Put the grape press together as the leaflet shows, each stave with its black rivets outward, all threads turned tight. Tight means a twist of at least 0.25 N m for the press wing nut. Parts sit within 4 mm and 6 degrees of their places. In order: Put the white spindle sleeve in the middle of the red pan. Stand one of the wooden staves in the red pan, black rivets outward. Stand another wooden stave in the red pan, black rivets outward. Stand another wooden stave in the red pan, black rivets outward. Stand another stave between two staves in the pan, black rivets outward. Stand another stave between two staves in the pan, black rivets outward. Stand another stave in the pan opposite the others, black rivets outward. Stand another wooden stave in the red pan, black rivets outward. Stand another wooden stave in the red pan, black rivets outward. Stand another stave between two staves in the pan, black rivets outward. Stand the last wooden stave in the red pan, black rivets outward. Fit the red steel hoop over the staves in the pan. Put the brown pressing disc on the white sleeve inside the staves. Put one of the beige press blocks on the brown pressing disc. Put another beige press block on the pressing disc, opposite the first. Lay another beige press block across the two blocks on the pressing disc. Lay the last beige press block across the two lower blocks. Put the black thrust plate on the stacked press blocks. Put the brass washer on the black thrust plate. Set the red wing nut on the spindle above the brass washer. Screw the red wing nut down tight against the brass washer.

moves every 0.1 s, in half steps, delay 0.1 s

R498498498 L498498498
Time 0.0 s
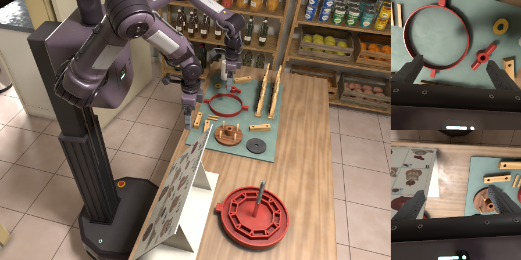C544 R499701469500600500513500599110e463580422 L544724559500600500513500599110e485627595

R490492499 L497476506
R478480500 L496444519
R470472501 L495424525
R468470501 L493418527
R468470503 L495418527e485472506
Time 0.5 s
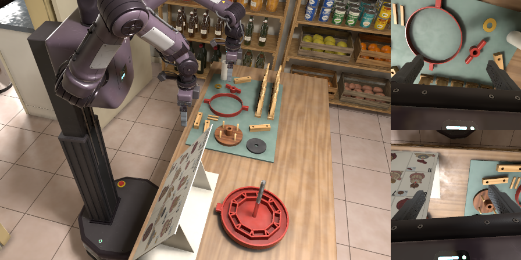C544 R495697470500600500513500599110e460578420 L544712563500600500513500599110e482624597

R470472501 L497420526e486462500
R472472501 L497422526e485452494
R472472501 L495422527e487450489
R476480501e492498485 L496440519e491462491
R488490499e505504489 L497474506e499482492
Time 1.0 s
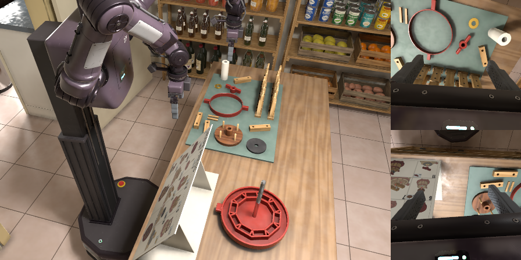C544 R487689471500600500513500599110e452575416 L543691571500600500513500599110e475614598

L498496500
hold
hold
hold
L494496497
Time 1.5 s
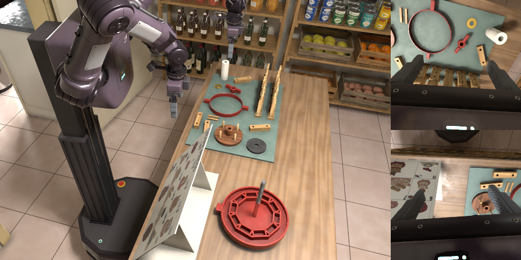C544 R487689471500600500513500599110e452575415 L543689572500600500513500599110e475611598

R492498497 L493496495
R492498497 L493496495
hold
hold
hold
hold
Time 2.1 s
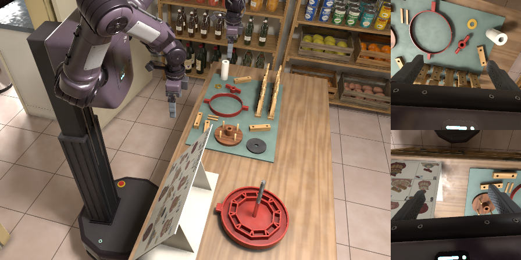C544 R486689471500600500513500599110e452575414 L543689571500600500513500599110e474611598

L498502496500504500500
L497510492498512498500
L499518490498518498500
L497524490498524496500e505520506
L499530486495532494500e501528512
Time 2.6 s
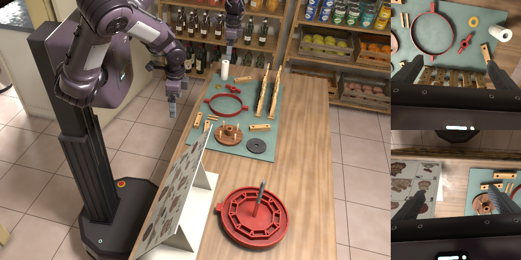C544 R486689471500600500513500599110e452575414 L543692570501600499523501597110e475612598

L498536484493538495500e501532512
L498538484495542492500e501534512
L498542484495546490500e496540517
L496544484495550488500e490540519
L497544486494554485500e486540520
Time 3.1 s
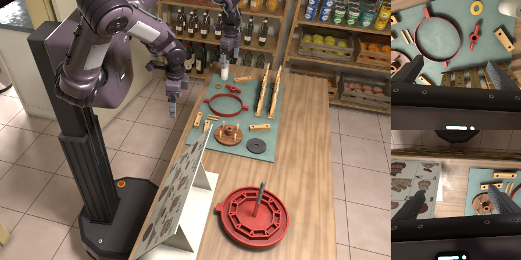C544 R486689471500600500513500599110e452575414 L543705566506599491564503577110e473624604

L497542488496556482500e482540520
L495540492500556480500e478542520
L496536498501556476500e474540519
L497532506505556473500e468536520
L497528512509554473500e464530520
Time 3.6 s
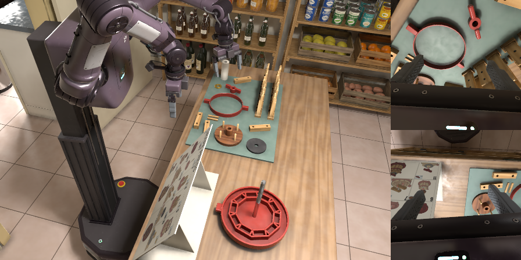C544 R486689471500600500513500599110e452575414 L543716565520597485594486532110e465635610

L496522519513554472500e462528520
Re502500502 L495514529519552472500e456524519
L494510537525550473500e454516517
L495504543529548473500e453508515
L495498547531546474500
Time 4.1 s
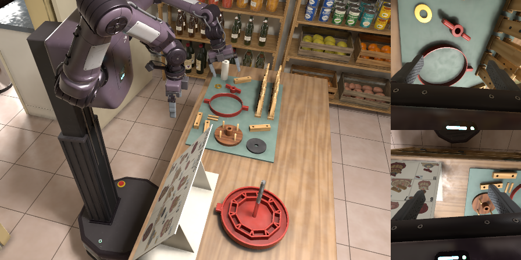C544 R486689471500600500513500599110e452575414 L542721573536593489592463485110e455640614

L493492551536542478500
L492488553538540482500e457494509
Re509496505 L490482553540538484500e460484506
L490478553543536485500e464482504
L488474558547538487500e464478502
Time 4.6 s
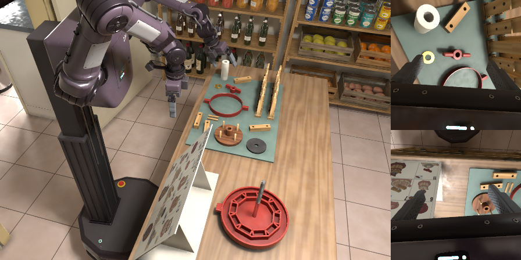C544 R486689471500600500513500599110e453574414 L541718587550586503570461440110e442639617

L489470547541532490500e468476501
L490474539538526494500e478482500
L492474537536522496500e484484500
L491476531532520497500e486482500
L492478523526516497500e488486499
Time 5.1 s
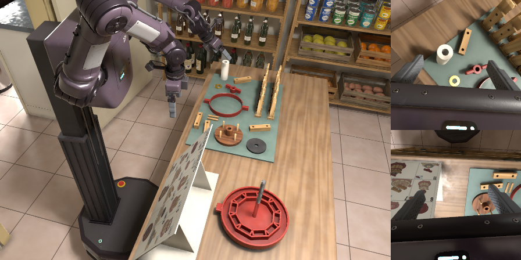C544 R486689471500600500513500599110e452575414 L539711600559578519547486413110e433633618

L494482517520512500500e494488499
L495486513516510498500
L495490509510506499500
hold
hold
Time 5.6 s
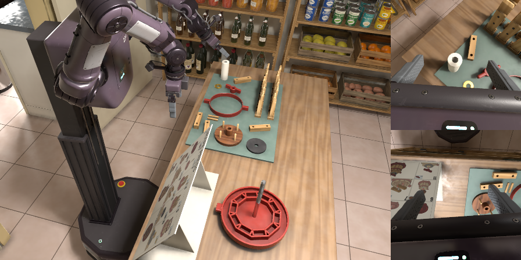C544 R486689471500600500513500599110e452575414 L538708604562574525538500408110e430630617

hold
hold
hold
L500498498
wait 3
R498504498e502506502 L498504498e504506500
R498518498e502520502 L498516498e504520500
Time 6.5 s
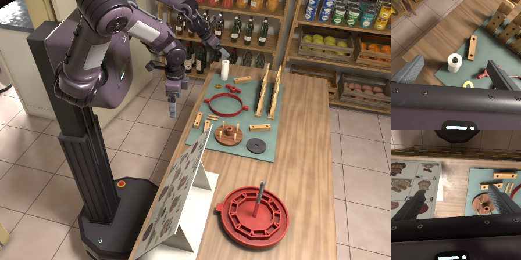C544 R486689471500600500513500599110e452575414 L538708604562574525538500408110e430630617

R498530498e502532502 L498528498e502534500
R498530498e500534502 L498530498e502536500
R498520498e500524502 L498520498e502526500
hold
hold
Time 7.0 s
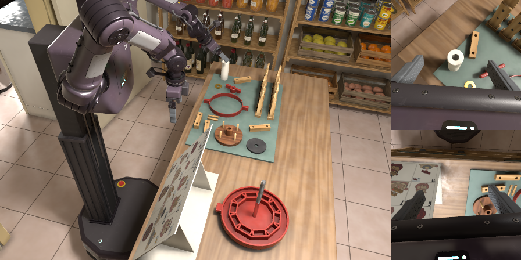C544 R486695471500600500513500599110e452582414 L538715604562575525538500408110e430637617

R496500496
hold
hold
L502522502502500500460
L506544503502500500460
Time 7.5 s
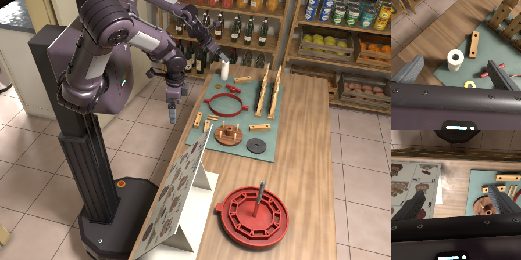C544 R486695470500600500513500599110e452582414 L538714604562574525538500408110e430637617

L513554505500500500460
L519554506
L525548509
L529540511502500500463
L525532509
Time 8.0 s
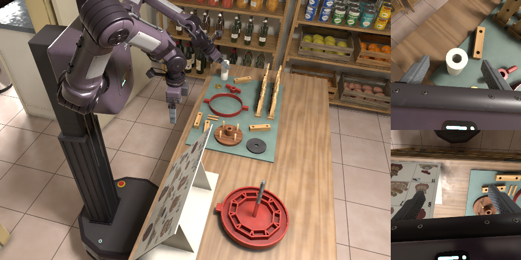C544 R486695470500600500513500599110e452582414 L543729607562574526538500408083e438642618

L517522506
L508510503
hold
hold
L498496498500500498460
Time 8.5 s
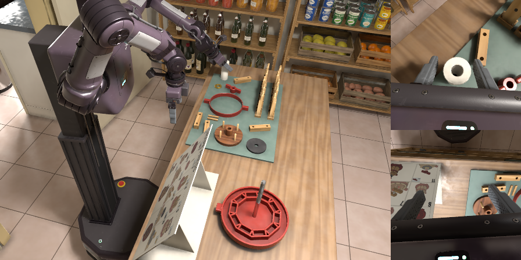C544 R486695470500600500513500599110e452582414 L548734609561574526538501408060e442645617

L498498498500500498460
L498498498500500500460
L498498498500500500490
L498498498500500500490
L498498498500500500490
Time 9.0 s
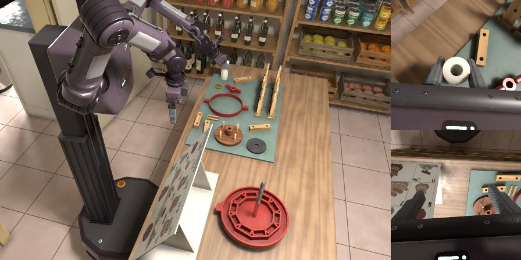C544 R486695470500600500513500599110e452582414 L548734609562574526538500408037e442645617

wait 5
L498476498
L496454498500502500500
L492436497500506500500
L481426494500512500500
L469414493500518500500
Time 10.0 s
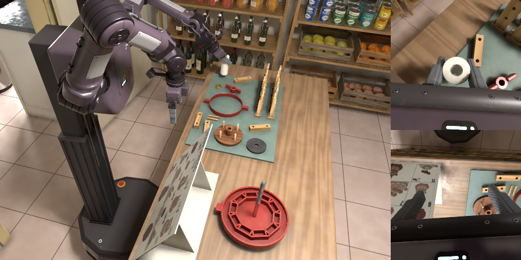C544 R486695470500600500513500599110e452582414 L547724608563574524535500406037e439642618

L461404492500520500500
L455402491500522500500e429464492
L451404489500522500500e424468486
L449406489500522500500e426472482
L447406490500524500500e429476477
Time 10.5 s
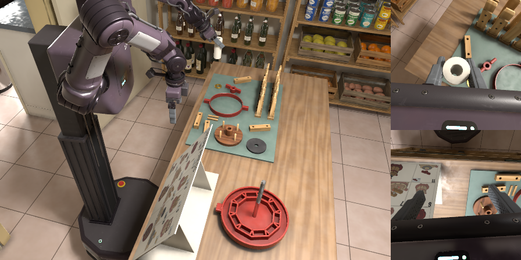C544 R486695470500600500513500599110e452582414 L535699606566574511516501401037e420631615

L449408489500522500500e435482477
R498500498 L451416491500520500500
L459432492500516500500
L469448493500512500500
L483472494500508500500
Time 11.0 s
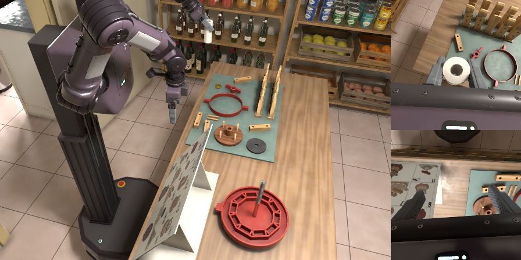C544 R486695470500600500513500599110e452582414 L523677604567574499498501400037e402626609

hold
hold
hold
L498496498
B500500498
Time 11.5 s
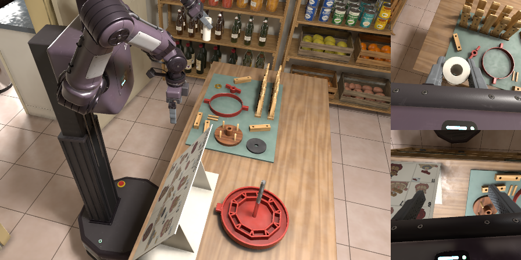C544 R486695470500600500513500599110e452582414 L522675604567574498496501400037e400626608

B500500493
B500500486
B500500479
B500501472
B500501465
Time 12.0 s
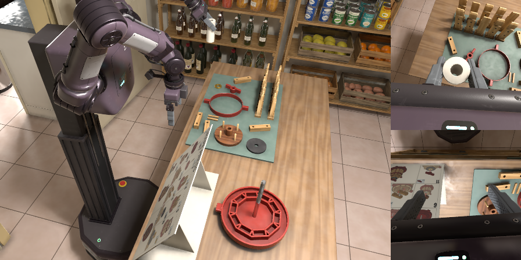C544 R485695467500600500518500598110e449582413 L528675598567574494491501400037e405626608

B500500458
B501500452
B501501446
B500501441
B500501435
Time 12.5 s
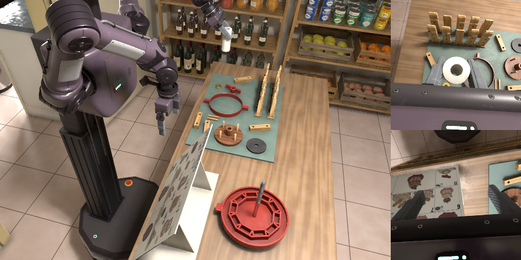C544 R480695453500600500535500594110e436582407 L546675574565574482473501404037e425626607

B500501431
L496496498500500500500 B500501428
B501501425
B501501422
B500500420
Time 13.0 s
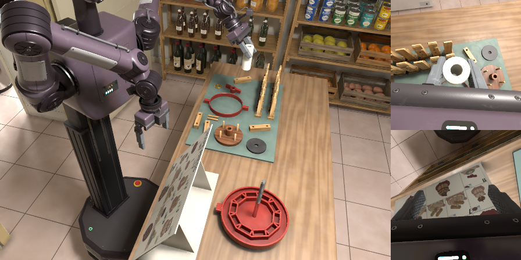C544 R467695435500600500560500580110e413582403 L564675534557574465447500415037e456626598

L496498500 B500500419
B501501418
B501502418
B500501419
B500501421
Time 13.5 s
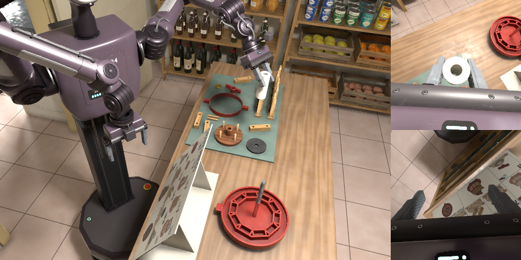C544 R447695420500600500582500558110e386582406 L570675483543574449424501436037e488625578

B500501422
B501501425
B501501428
B500501432
B500500437
